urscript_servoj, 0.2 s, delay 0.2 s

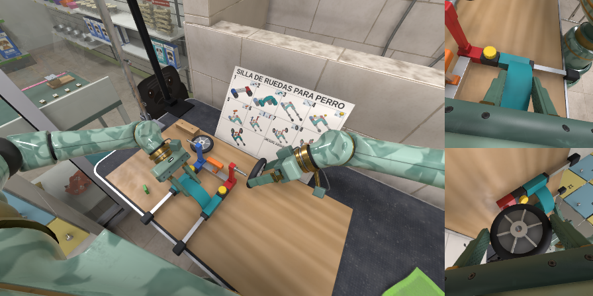R joints 90 25 -111 93 -62 40 141, 435 33 144, -17 70 -69, -88 21 42, 98. L joints 38 65 -60 104 -85 73 -110, 347 218 89, -19 -74 -65, -97 25 0, 39. Torso joints 348. Base. Head 22 50. Camera 134 29 599, 59 24 -77, 38 -93 0
servoj([1.5776, 0.4416, -1.9391, 1.6167, -1.0880, 0.6944, 2.4641]) # right
rq_move(29) # right
servoj([0.6674, 1.1317, -1.0411, 1.8126, -1.4849, 1.2718, -1.9188]) # left
rq_move(164) # left
set_torso([0.348])
set_base([0.000, 0.000, 0.0000])
set_head([0.3853, 0.8759])

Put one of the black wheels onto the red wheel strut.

servoj([1.5336, 0.4105, -1.9577, 1.6040, -1.1013, 0.6282, 2.4950]) # right
rq_move(51) # right
servoj([0.6673, 1.1313, -1.0410, 1.8121, -1.4843, 1.2717, -1.9197]) # left
rq_move(187) # left
set_base([0.000, 0.000, -0.0002])
set_head([0.3824, 0.8761])
